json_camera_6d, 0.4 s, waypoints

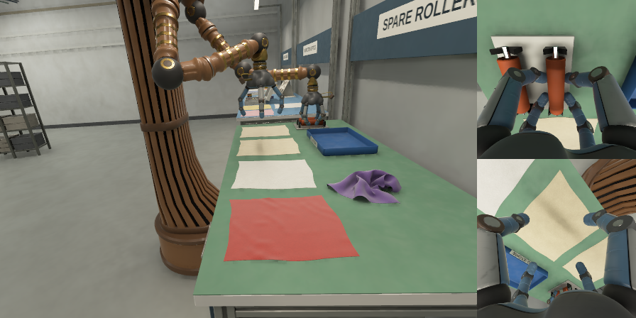R 105 -219 1125, 7 94 35, 7 -35 93, 142, tips 0 -81 179, 81 0 179, 0 81 179, -81 0 179. L 437 -220 1467, 7 94 34, 65 22 -73, 47, tips 0 33 176, 34 -1 177, 1 -34 176, -32 2 176. Base. Camera 1186, -7 -94 -34
{"right": {"position": [0.105, -0.219, 1.125], "rotation": [-0.995, 0.041, 0.087, 0.067, -0.351, 0.934], "gripper": 0.142, "thumb": [0.000, -0.081, 0.179], "index": [0.081, 0.000, 0.179], "middle": [0.000, 0.081, 0.179], "ring": [-0.081, 0.000, 0.179]}, "left": {"position": [0.437, -0.220, 1.467], "rotation": [0.755, -0.274, 0.596, 0.652, 0.219, -0.726], "gripper": 0.047, "thumb": [0.000, 0.033, 0.176], "index": [0.034, -0.001, 0.177], "middle": [0.001, -0.034, 0.176], "ring": [-0.032, 0.002, 0.176]}, "base": [0.000, 0.000, 0.000]}

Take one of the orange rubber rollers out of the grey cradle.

{"right": {"position": [0.105, -0.219, 1.125], "rotation": [-0.995, 0.042, 0.088, 0.068, -0.350, 0.934], "gripper": 0.142, "thumb": [0.000, -0.081, 0.179], "index": [0.081, 0.000, 0.179], "middle": [0.000, 0.081, 0.179], "ring": [-0.081, 0.000, 0.179]}, "left": {"position": [0.437, -0.231, 1.463], "rotation": [0.755, -0.274, 0.596, 0.652, 0.219, -0.726], "gripper": 0.032, "thumb": [0.000, 0.024, 0.172], "index": [0.019, 0.004, 0.171], "middle": [-0.002, -0.021, 0.170], "ring": [-0.019, -0.002, 0.171]}, "base": [0.000, 0.000, 0.000]}
